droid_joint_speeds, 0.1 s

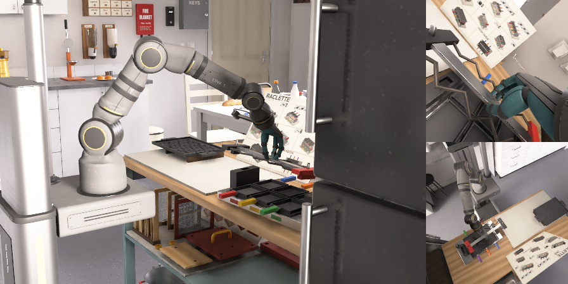R joints 42 26 19 95 18 33 -44, 534 -166 1005, -6 1 -100, 99 9 -6, 17, tips 13 24 104, 20 54 105, 5 54 105. Torso joints 577. Base. Camera -505 -1401 1409, 54 81 -22, 83 -56 0

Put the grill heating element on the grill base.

[0.22, 0.21, 0.00, -0.17, 0.07, 0.07, -0.30, 0.98, 0.000, -0.009, 0.010, 0.003, 0.012, 0.001, 0.000, 0.000, 0.000, 0.000, 0.000, 0.000, 0.00]
